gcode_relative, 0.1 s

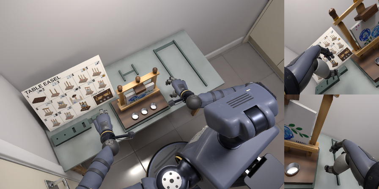R 413 -167 130, 34 6 -94, 84 -46 28, 50, tips 15 14 124, 23 79 125, 7 80 125, -10 40 66, -21 39 59. L 485 213 208, 35 -14 -93, -86 35 -37, 38, tips 15 -20 124, 23 -73 126, 6 -73 125, -10 -41 66, -22 -40 59. Base. Camera 105 339 1405, 28 -27 -92, -67 -74 1

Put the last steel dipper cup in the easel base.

T1 G91 G1 X5.4 Y-11.1 Z4.9 A-1.8 B-0.8 C3.7 S50.5
T2 G91 G1 X0.0 Y0.0 Z0.0 A0.0 B0.0 C0.0 S38.8
